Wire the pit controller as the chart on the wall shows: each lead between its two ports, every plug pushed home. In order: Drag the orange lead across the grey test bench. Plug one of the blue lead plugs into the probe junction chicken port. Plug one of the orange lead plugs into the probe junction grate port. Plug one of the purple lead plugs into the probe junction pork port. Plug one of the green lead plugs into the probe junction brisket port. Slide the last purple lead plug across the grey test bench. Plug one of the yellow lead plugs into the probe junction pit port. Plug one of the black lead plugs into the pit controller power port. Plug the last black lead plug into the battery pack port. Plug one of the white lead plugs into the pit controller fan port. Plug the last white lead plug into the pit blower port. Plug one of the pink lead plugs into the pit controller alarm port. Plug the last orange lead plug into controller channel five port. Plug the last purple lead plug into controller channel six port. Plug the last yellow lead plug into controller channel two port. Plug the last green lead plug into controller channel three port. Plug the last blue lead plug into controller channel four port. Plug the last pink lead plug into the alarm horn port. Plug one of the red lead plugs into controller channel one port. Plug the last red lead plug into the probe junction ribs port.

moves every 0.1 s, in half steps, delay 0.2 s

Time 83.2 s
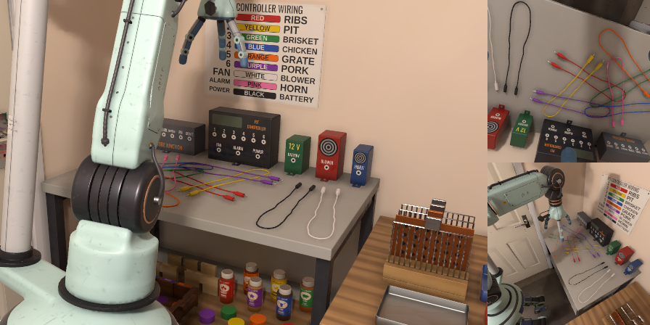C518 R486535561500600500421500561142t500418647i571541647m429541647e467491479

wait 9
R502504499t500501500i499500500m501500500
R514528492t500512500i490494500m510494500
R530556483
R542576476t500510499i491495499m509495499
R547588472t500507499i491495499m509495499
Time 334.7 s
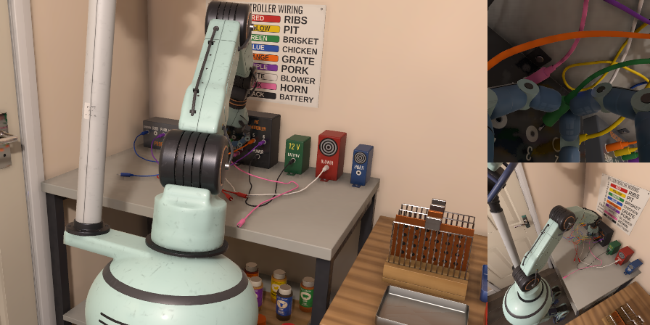C518 R492615657485595528401484501007t500484632i508505631m492505631e493517563

R503498513497500500500
R503500513
R504500510
R504500507
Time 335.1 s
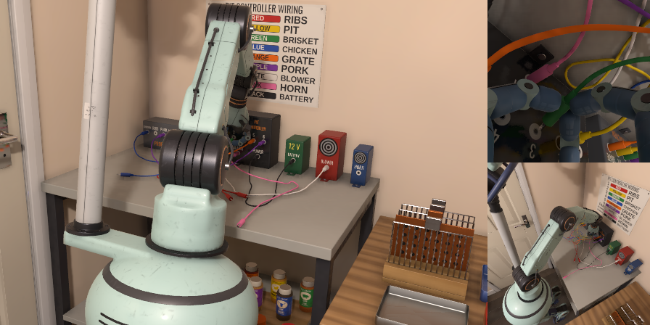C518 R493615659485595527401484501007t500484632i508505631m492505631e493518564

R502500506
hold
hold
R501498502
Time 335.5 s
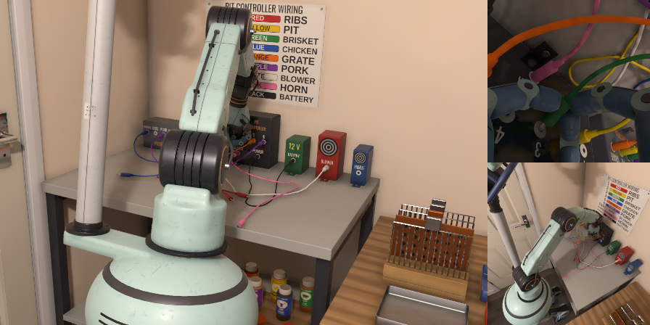C518 R493615660485595526401484501007t500484632i508505631m492505631e493519565

R500498503503500500500
R498496504508500501500
R495492504514502501500
R494488505518502500500
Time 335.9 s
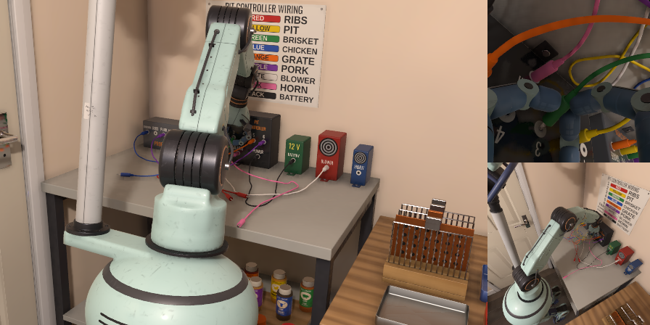C518 R493615660485595528401484501007t500484632i508505631m492505631e493519565

R492484507520502499500
R491484508520502499500
R491484511517502498500t500514493i489493491m511495490
R495486515513502499500
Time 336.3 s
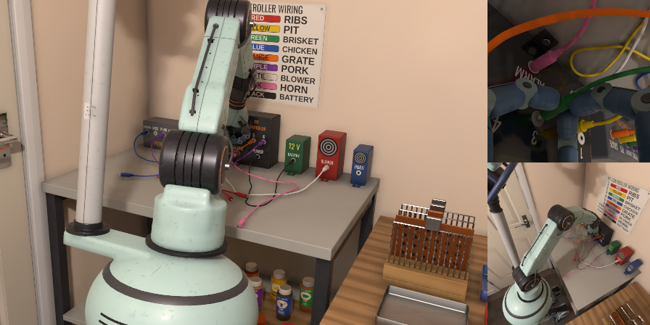C518 R492613661486591540401484501008t500482633i508505630m491504632e493515561

R499488517
R503492516504498499500
R506492519
R507492523t500515491m511493491
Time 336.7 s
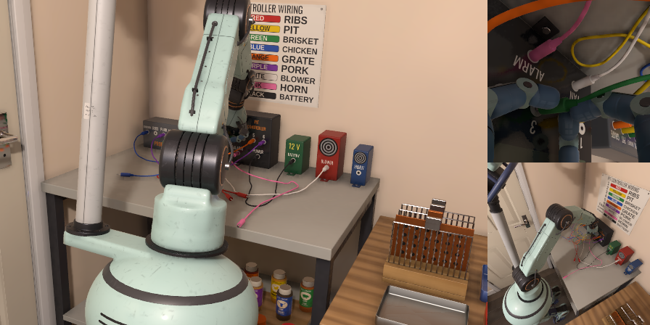C518 R491612662486588546401483502007t500483634i504508629m492505631e492513559

R510492526
R510492526
R510494526
hold
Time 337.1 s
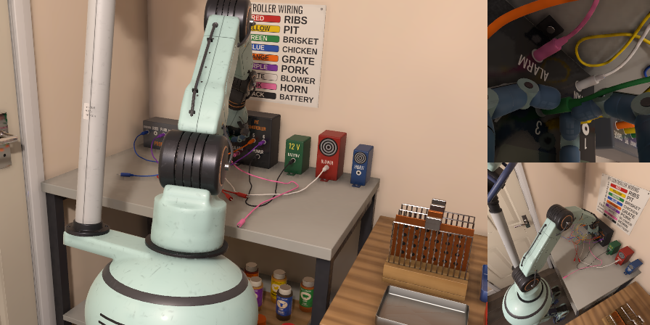C518 R492612663486588546401483502007t500484634i505509630m493506631e493514560

hold
hold
R502494514i490491492
R499494508t500510493i495494496m505495494
R498494504t500502497i505499500m496501499
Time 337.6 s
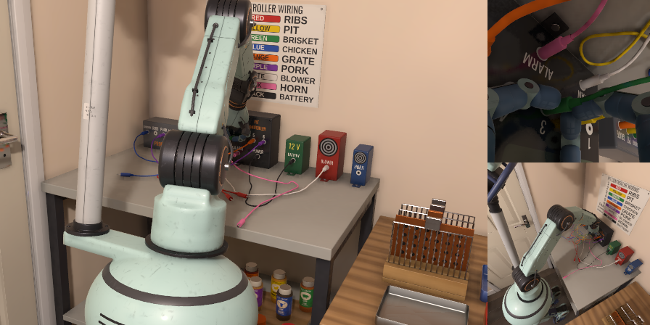C518 R493612664486587547401484501007t500484634i505509630m494506631e493514561

R496496498t500496498i511504502m489504501
R496496495t500495498i514502503m488505501
R495496494500500500500t500496499i513504503m488505502
Ri509501502m491504501
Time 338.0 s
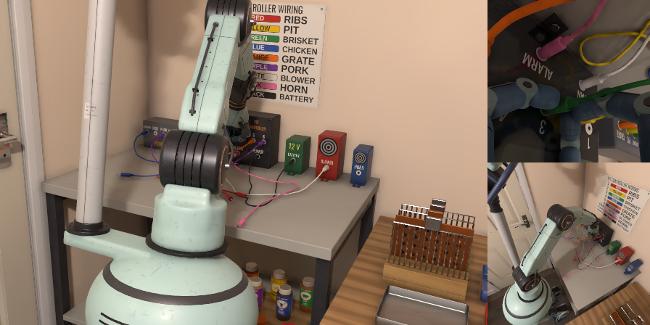C518 R492612664486587547401484501012t500482634i507510629m491507631e493513560

Rt500499500i504500501m494503501
Ri500499500
Rt500501500i498499500m497500501
R499496498m498500501
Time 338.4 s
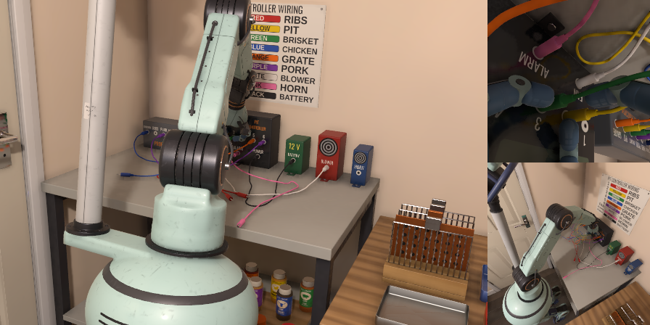C518 R492611663486587547401484501031t500477633i521512633m479512632e492513559

R487476488m499499501
R469454474m500499501
R442452458500494500500m503499500
R421464449497486500500
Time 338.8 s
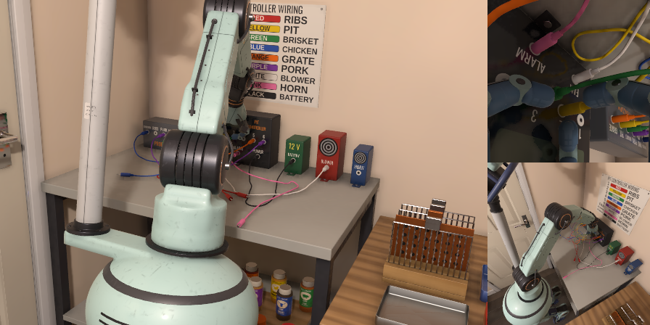C518 R490608661486587547401484501030t500478633i519511633m478512633e492511558

R414478450495472497500m503499499
R415490454490456495500
R416498459488446492500
R421506460486442491500
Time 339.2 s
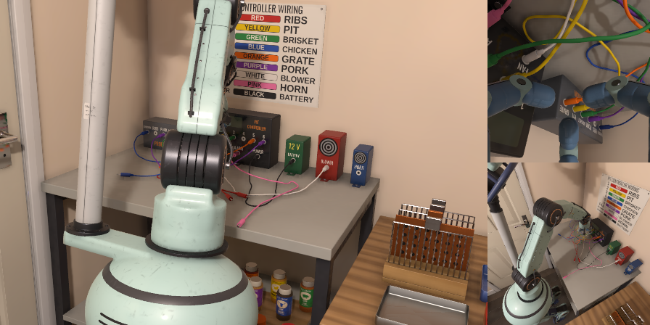C518 R473601650481588543402486486028t500478633i519511633m481511633e487503549

R423512463488442489500
R426514464489442488500
R426518464491442487500
R424522465493442485500
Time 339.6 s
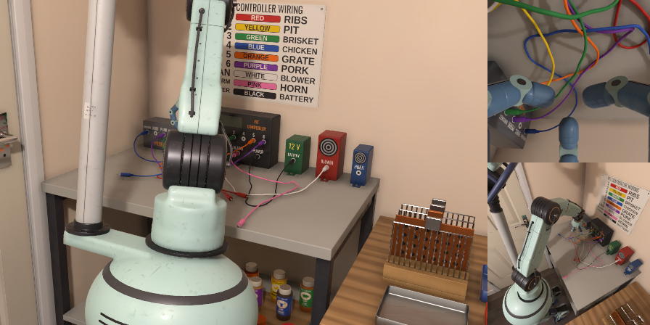C518 R456603641474593525416491447027t500478633i519511633m481511633e482503549

R426526466495442485500
R427528465498442486500
R427534465498442486500
R429540467499442487500
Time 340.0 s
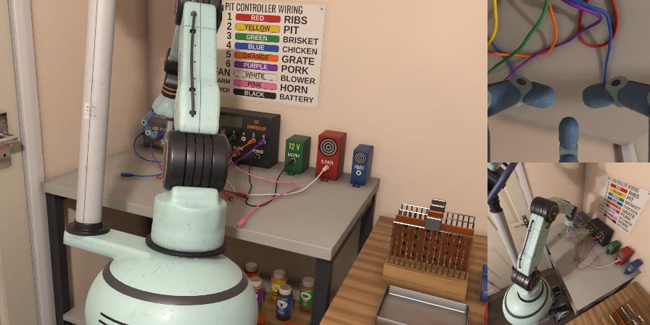C518 R439608633478597510446496416027t500478633i519511633m481511633e476506553

R429552467501448492500
R431564467502458496500
R452566475502476499500
R473558487500490500500
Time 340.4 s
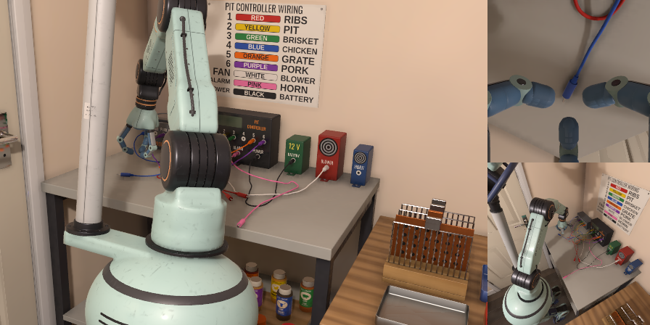C518 R424618625484599502484499401027t500478633i519511633m481511632e466510556

R489534494
hold
R500500500
hold
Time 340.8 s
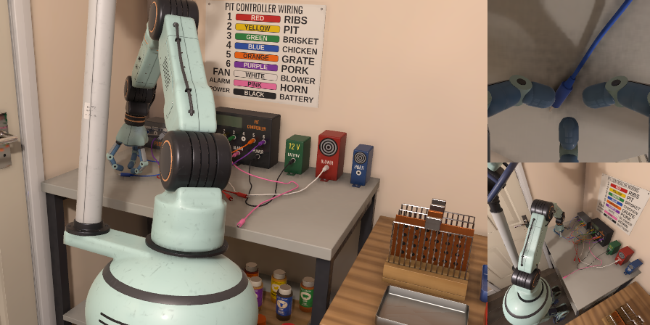C518 R418628622485599501492500400027t500478633i519511633m481511632e461515560

R500502500
R500514500500498500500
R498524501
R500524503500498500500
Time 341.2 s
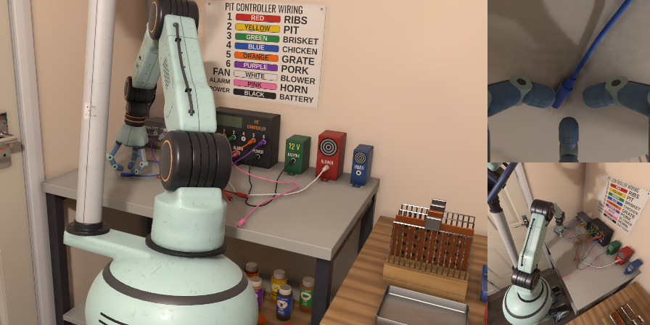C518 R418629622484599501492500400027t500478633i519511633m481511632e461515560

R500518503
R500510500
hold
hold
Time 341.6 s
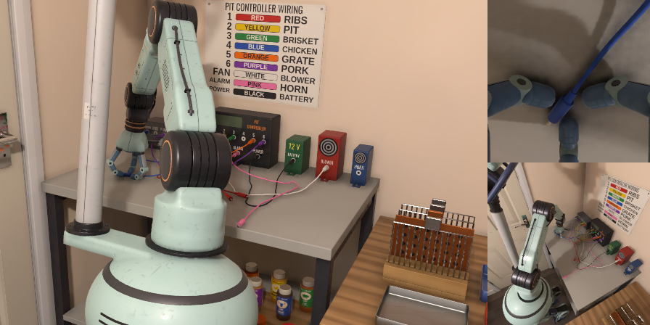C518 R418633623484599501493500400027t500478633i518511632m481511632e460518562

hold
Rt500504500i497498501m504498500
hold
Rt500504500i497498501m504498500
Rt500504500i497498501m504497500
Rt500504500i497498501m504497500
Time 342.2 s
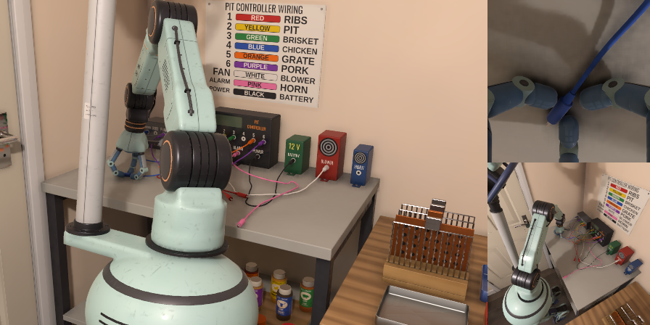C518 R418633623484599501493500400021t500481633i515509632m484510633e460518562

Rt500504500i497498501m504497500
Rt500499500i497498501m499500500
Rt500503497i496498497m505497496
Rt500507495i492495494m510494492
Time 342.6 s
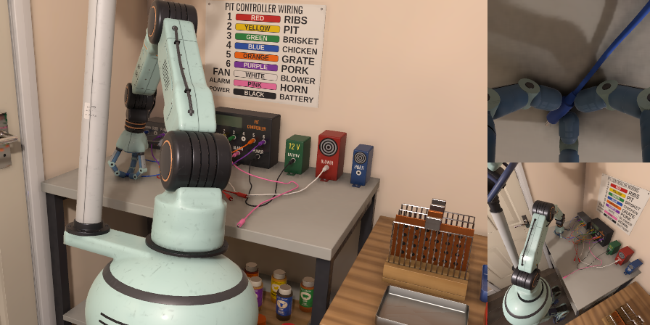C518 R418633623484599501493500400014t500485633i512507632m487508633e460518562

Rt500511492i489493490m514491489
Rt500510494i491493493m511491491
Ri494494495m506492494
Rt500508497i497495497m502493497
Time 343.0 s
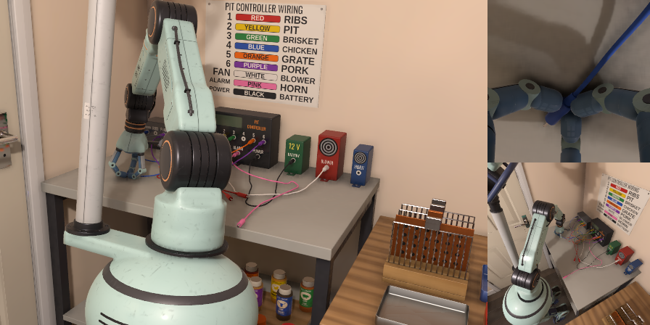C518 R418634623484599501493500400008t500485631i508506630m492508631e460518562

Rm502492497
Ri497494497
R500486500
R500464500
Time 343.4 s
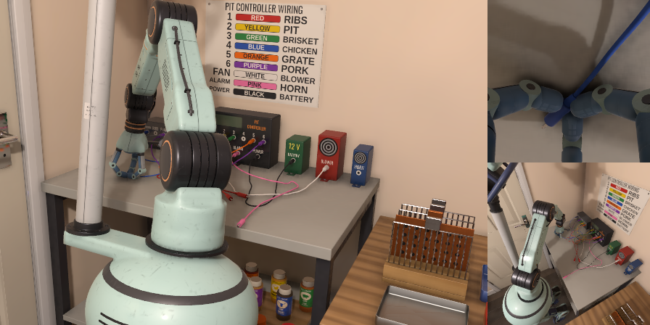C518 R418634623484599501493500400007t500486632i507506630m493508631e460518562

R503436500
R507414502500502500500t500508495m502491496
R518402506500510500500
R536404511500520500500t500510493i496492495m503490494
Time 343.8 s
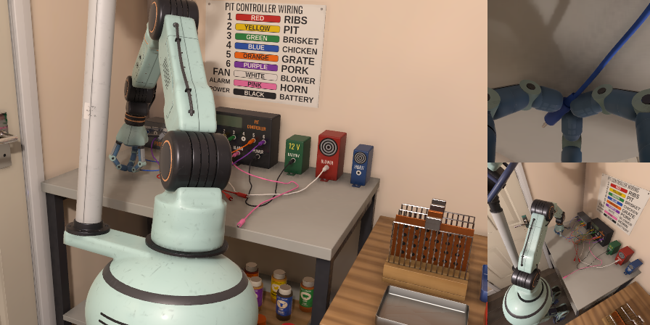C518 R418626623484599501493500400007t500486632i507506630m493507631e461514559

R555418518500534500500t500511492i495491494m504489493
R575436522500546497500t500512492m505489493
R586454526502552493500t500511493
R594468529504558489500
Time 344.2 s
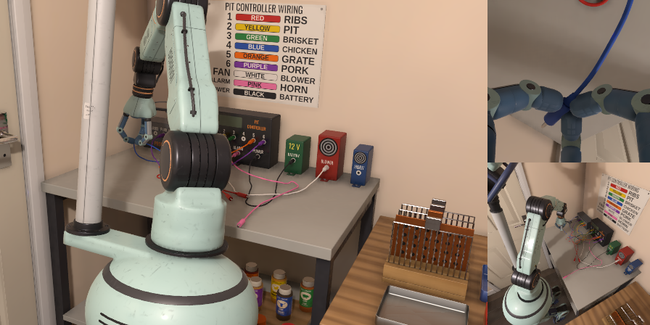C518 R426605625484599504477501403006t500486632i507506630m493507631e468506551

R599480531504560486500m505488493
R601488531504558483500
R599496531501556483500
R597502532500556482500
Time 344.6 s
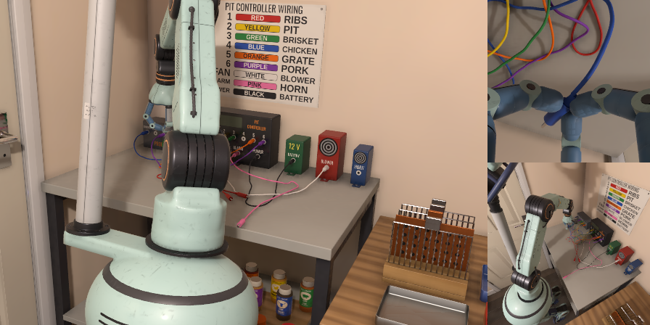C518 R447598631494599511439505421006t500486632i507506630m493507631e474503548

R600508535498558483500
R600512535497558484500i495490494m503488493
R598518537496554483500
R598524537493550482500
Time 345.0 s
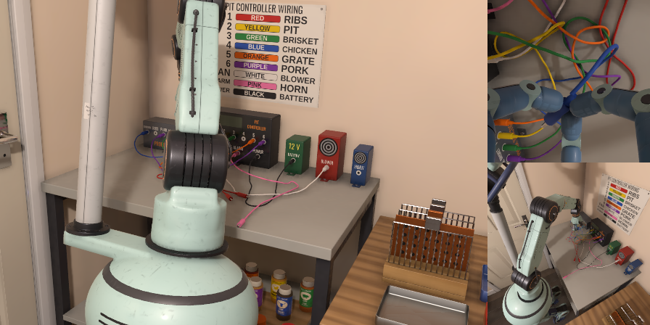C518 R469598638511599510413514454006t500486632i507506630m493507631e478506552

R594532538494538487500
R591540538496526490500
R573544532498514494500
R548546525499504496500
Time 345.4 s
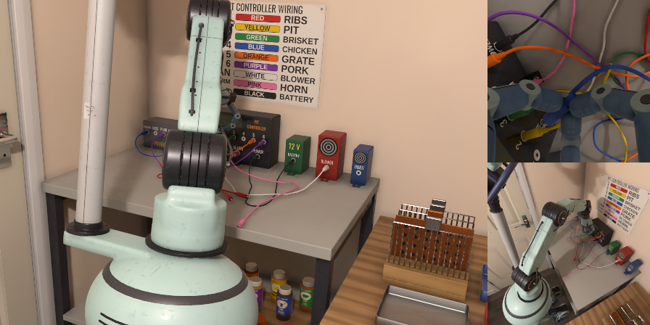C518 R491602646523597499403523487006t500485632i507506630m493507631e482516564

R524534516500500497500t500510493i499491495m501490495
R508516506t500508495i500493497m500491497
hold
Rt500509494
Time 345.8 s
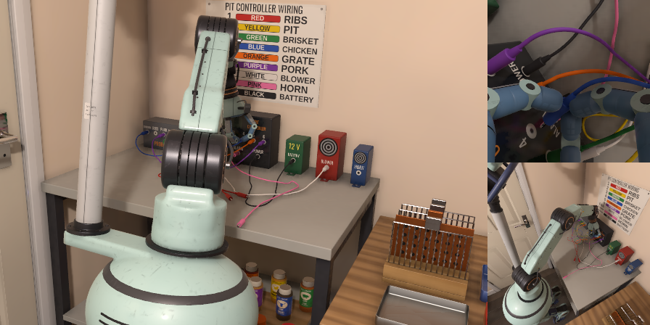C518 R502611652526597496404526493006t500485632i507506630m493507631e486526571

Rt500510493m500492496
R500498503501500502500
R499498508501500504500
R499498511500500506500
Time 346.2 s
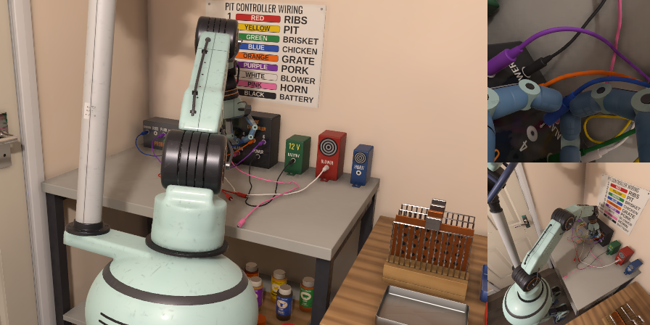C518 R503612652526596496404526493007t500485632i507506630m492506632e486526571

R502500511500500506500
R504500510501500504500
R504500507
R504500507
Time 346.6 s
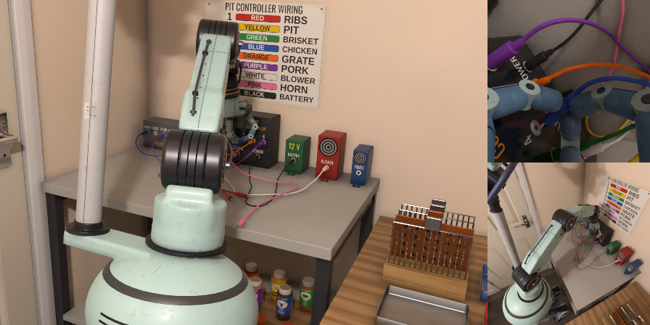C518 R503611654523597496403522493007t500485632i507506630m492506631e487528572

R502500506
R502500506t500510494i499492497
Rt500511493i497491495m502491495
Ri496490494m503490494
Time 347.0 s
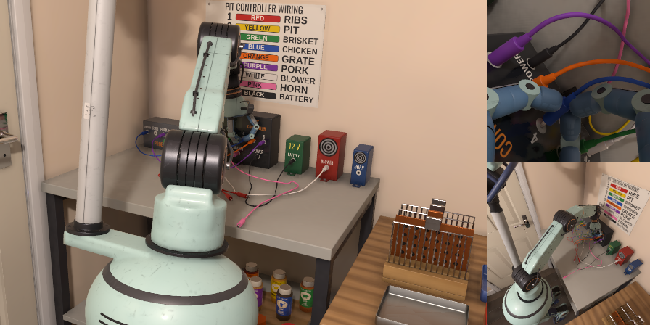C518 R503611655522598497403521493007t500485632i508506630m492506631e487529573

Rt500512492m504489494
hold
R500500503m503489494
R500500503504500502500
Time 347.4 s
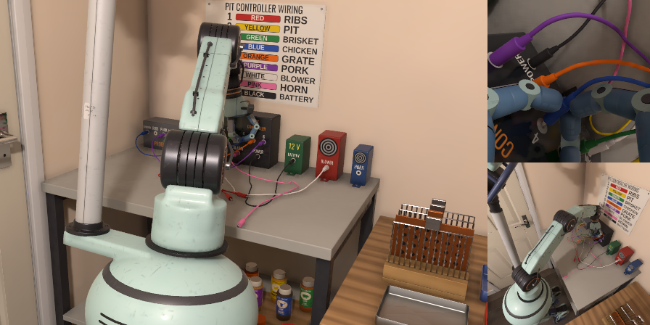C518 R503611655522598497403521493007t500485632i508505630m492506631e487529573

R497500503511502501500
R494500505521504503500
R491500505530506503500
R490498506537506503500t500512493i490493492m510492490
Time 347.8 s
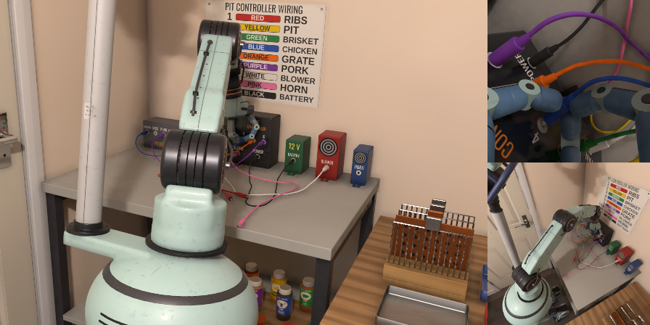C518 R503612655521598500402521495007t500485632i508505630m492506631e487527572

R487498509540506503500
R488496511538504504500
R489496512530502503500
R493494514520502501500
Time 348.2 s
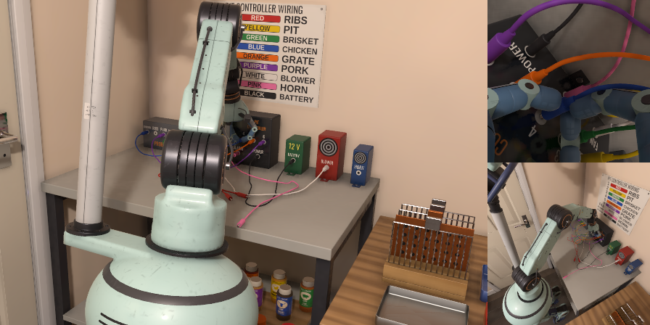C518 R501612656520595524402519505007t500484633i506506629m493506632e488516563

R496494514513500499500t500515490i492492493m512492490
R499494517
R504494520
R507496523503498500500
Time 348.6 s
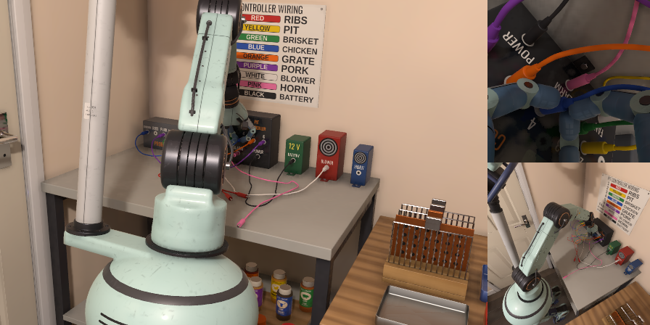C518 R500612658519591537402516510007t500483635i505506629m492505631e488512560

R507496526
R506494522
R506494522
hold
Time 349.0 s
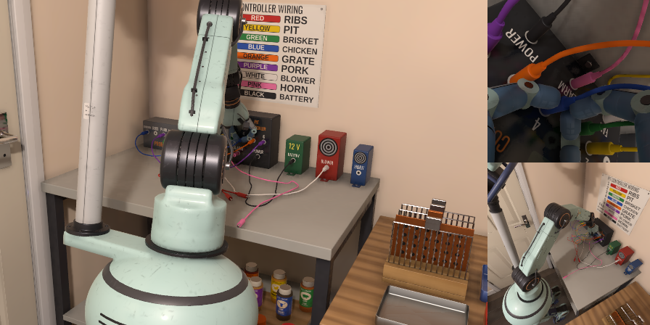C518 R501612659519591537402516510007t500483635i506507629m493506631e488514561

hold
R502496514t500514490i491492493m509492491
R499496508t500508494i497495498m502496496
R498496504t500499498i507501502m493501500
R496496498t500495499i511504503m488504501
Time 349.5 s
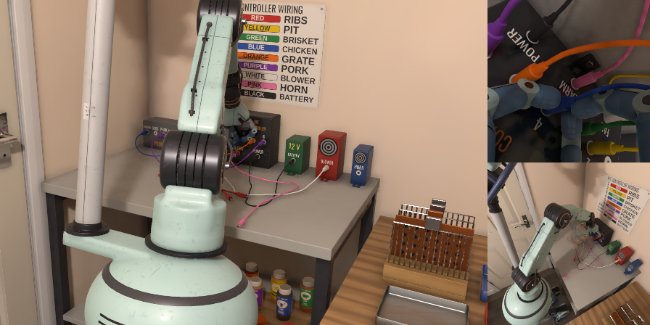C518 R501612659519591538402516510007t500484635i507507629m494506631e488514561

R495498494t500495499i513504504m487505502
R495500491t500496499i512503503m489505502
Rt500499499i508502502m496502501
Rm500500501
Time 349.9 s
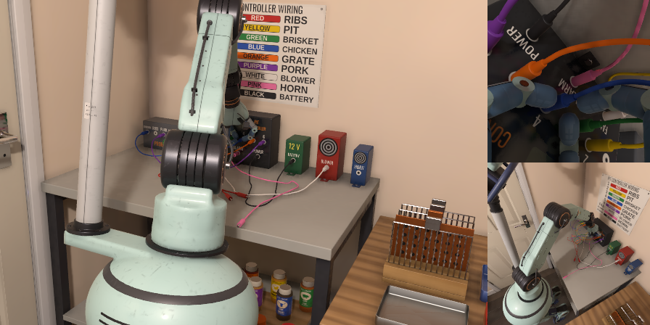C518 R501612659519590539402516510022t500479634i515510632m484509632e488512560

Rm502499500
hold
R500498494i501501500
R500484473i500501500
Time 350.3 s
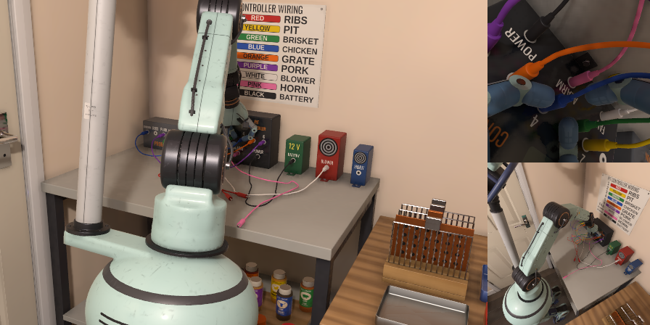C518 R500612658519590539402516509029t500478633i522511633m481511633e488512559

R504468449i499500500
R511466424i499499500
R521472408500502500500i498499500
R528478401497508500500i498499500
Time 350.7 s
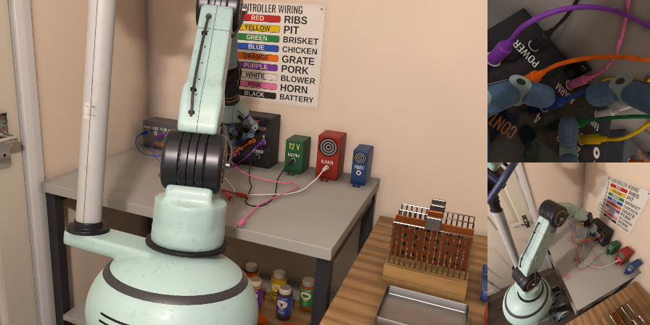C518 R501607651519590539402516509029t500478633i521512633m482510633e488507554

R530484400496516501500
R531490407494534502500
R529492414493550504500
R524494427493556504500
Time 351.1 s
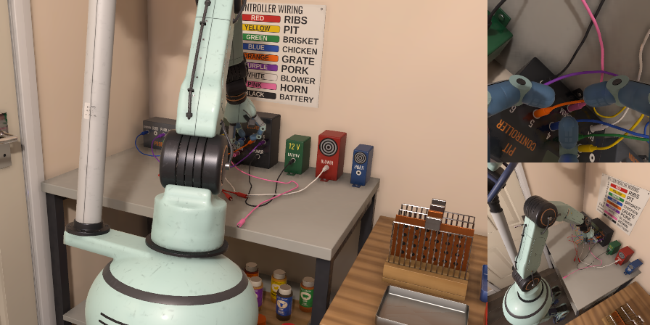C518 R507603629522591536403516518027t500478633i519511633m482510633e489497538

R523494438493558504500
R521496445492560507500
R519498449494560508500
R519498452495560507500
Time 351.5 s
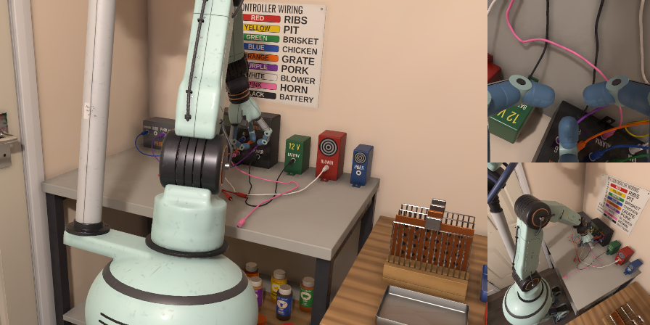C518 R513602613531593521418514556027t500478633i519511633m482510633e489493530

R520496450495560507500
R520498450498560507500
R522498449498560507500
R522498449498558507500
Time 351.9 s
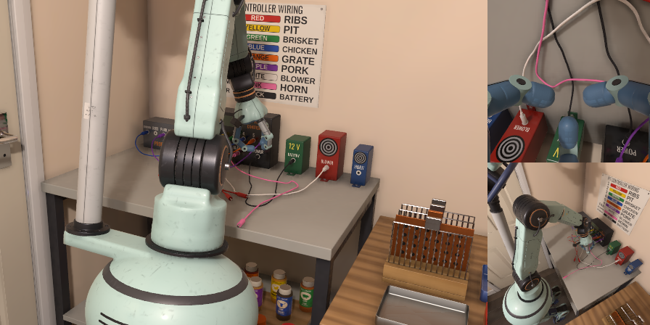C518 R517601601531595505450512586027t500478633i519511633m482510633e489492528

R520498450499558508500
R520498450501560507500
R522498449501560507500
R522500449502558506500
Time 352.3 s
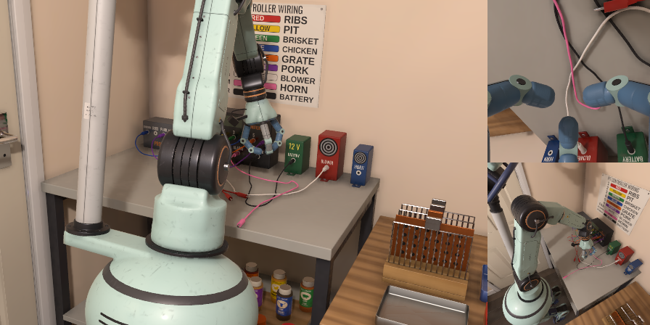C518 R522601589524597493493509599027t500478633i519511633m482510633e491491525

R522500449502558506500
R522498449505558506500
R522500449505558506500
R523500448504558505500
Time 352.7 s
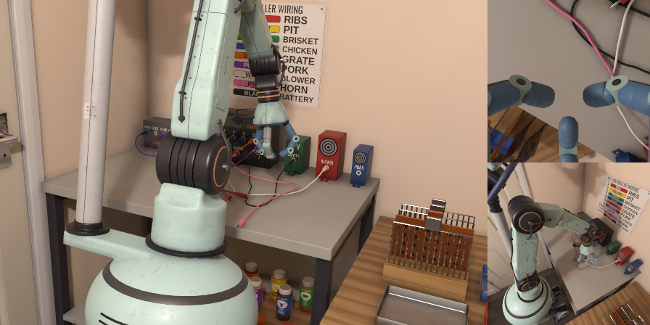C518 R526601578514598486537508593027t500478633i519511633m482510633e491490521

R523500448505558503500
R521500448507558502500
R522500446507560502500
R522500446506560500500
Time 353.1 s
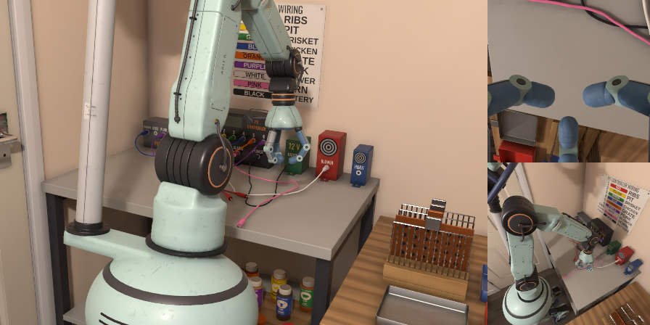C518 R531601566504599487573506568027t500478633i519511633m482510633e491488516

R522500449506558500500
R521500448507558499500
R522500446506560498500
R524500442506558498500
